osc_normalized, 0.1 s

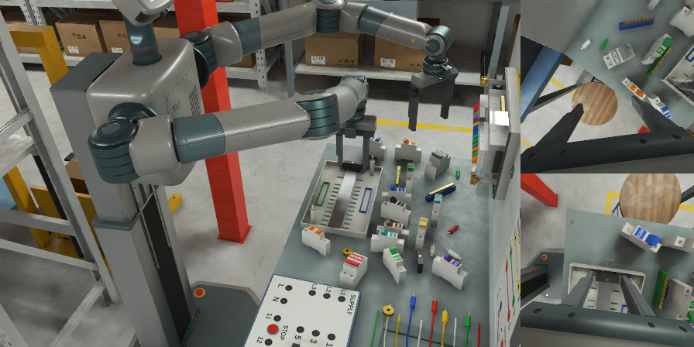R 515 276 35, 1 0 -100, 100 -9 1, 64. L 733 424 112, 1 -1 -100, -77 -64 0, 114. Base. Camera 624 -988 977, -25 76 -61, 97 24 -9

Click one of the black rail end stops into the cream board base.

[-0.001, 0.000, 0.010, 0.000, 0.000, 0.000, 0.01, 0.023, -0.146, -0.001, -0.047, -0.038, -0.001, -0.78, 0.000, 0.000, 0.000]
